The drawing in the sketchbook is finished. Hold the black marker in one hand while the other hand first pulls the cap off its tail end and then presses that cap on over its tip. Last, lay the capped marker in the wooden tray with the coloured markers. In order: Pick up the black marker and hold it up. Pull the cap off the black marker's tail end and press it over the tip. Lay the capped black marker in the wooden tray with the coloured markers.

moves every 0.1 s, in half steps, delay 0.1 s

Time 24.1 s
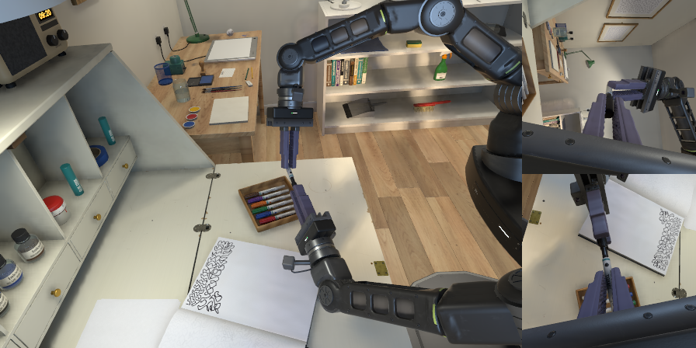C538 R511639431491588453408474469010e599559463 L514644416476474593532407483012e589614313

L498496499
L493496500
L496500502
L502504504
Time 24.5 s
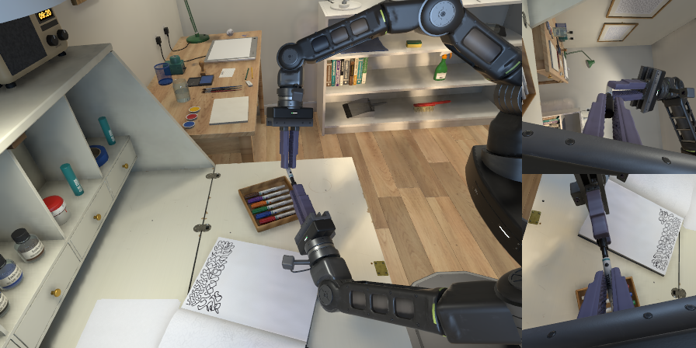C538 R511639431491588453408474470010e599559463 L514644416476474594532407483012e589614314

L506496502
L507488500
L502490507
L497496515
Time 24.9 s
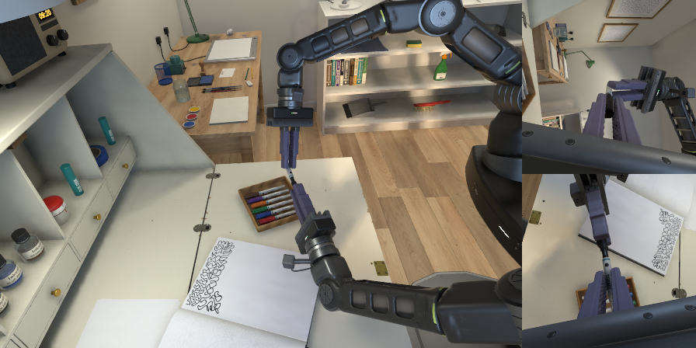C538 R511639431491588453408474469010e599559463 L514643417475475594532407483012e589613313

L494496525
L493492530
L494490528
L496488529
